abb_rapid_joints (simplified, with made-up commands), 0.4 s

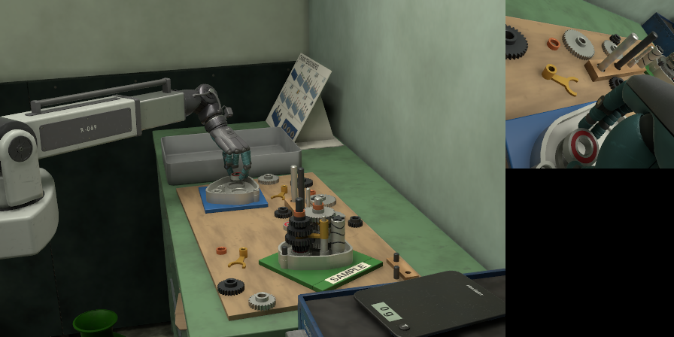R joints -37 88 140 -37 -89 92, 622 291 74, 0 0 -100, 59 -81 0, 33, tips 15 20 122, 23 68 123, 6 68 122, -8 29 64, -17 31 56. Torso joints 680. Base. Camera 305 -1556 695, 18 93 -31, 98 -20 -4
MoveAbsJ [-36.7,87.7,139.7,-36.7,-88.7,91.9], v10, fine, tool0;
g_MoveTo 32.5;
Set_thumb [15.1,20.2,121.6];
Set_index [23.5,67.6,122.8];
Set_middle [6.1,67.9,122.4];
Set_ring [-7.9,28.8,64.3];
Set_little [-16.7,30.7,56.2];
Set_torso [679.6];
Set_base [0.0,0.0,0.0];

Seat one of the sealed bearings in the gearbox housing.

MoveAbsJ [-36.5,87.3,139.9,-36.5,-88.3,92.0], v20, fine, tool0;
g_MoveTo 17.5;
Set_thumb [16.1,31.1,119.6];
Set_index [22.8,60.9,121.1];
Set_middle [6.0,62.7,120.5];
Set_ring [-8.2,29.2,62.6];
Set_little [-16.1,30.7,57.0];
Set_base [0.1,-0.1,0.0];
